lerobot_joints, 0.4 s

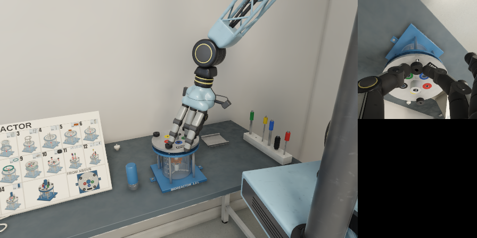R joints 25 9 67 134 -7 32 -91, 408 307 203, 9 17 -98, -74 67 5, 20, tips 0 -24 176, 30 94 176, 0 19 178, -30 93 177. Torso joints 453. Base. Camera -278 473 535, 92 -15 -37, -18 -98 -4
{"j1.pos": 24.9, "j2.pos": 8.5, "j3.pos": 67.4, "j4.pos": 134.4, "j5.pos": -7.1, "j6.pos": 32.2, "j7.pos": -90.6, "grip.pos": 13, "thumb_x.pos": 0.0, "thumb_y.pos": -23.9, "thumb_z.pos": 175.6, "index_x.pos": 30.3, "index_y.pos": 93.7, "index_z.pos": 176.2, "middle_x.pos": 0.0, "middle_y.pos": 19.1, "middle_z.pos": 177.8, "ring_x.pos": -30.3, "ring_y.pos": 93.5, "ring_z.pos": 177.1, "t1.pos": 452.6, "forward.pos": 0.0, "left.pos": 0.0, "turn_left.pos": 0.0}

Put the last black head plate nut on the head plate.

{"j1.pos": 21.6, "j2.pos": 10.9, "j3.pos": 64.6, "j4.pos": 134.8, "j5.pos": -10.8, "j6.pos": 30.9, "j7.pos": -87.3, "grip.pos": 3, "thumb_x.pos": 0.0, "thumb_y.pos": -16.2, "thumb_z.pos": 173.2, "index_x.pos": 30.3, "index_y.pos": 94.4, "index_z.pos": 176.4, "middle_x.pos": 0.0, "middle_y.pos": 9.1, "middle_z.pos": 173.9, "ring_x.pos": -30.3, "ring_y.pos": 94.0, "ring_z.pos": 176.4, "t1.pos": 452.6, "forward.pos": -0.1, "left.pos": 0.0, "turn_left.pos": 0.0}
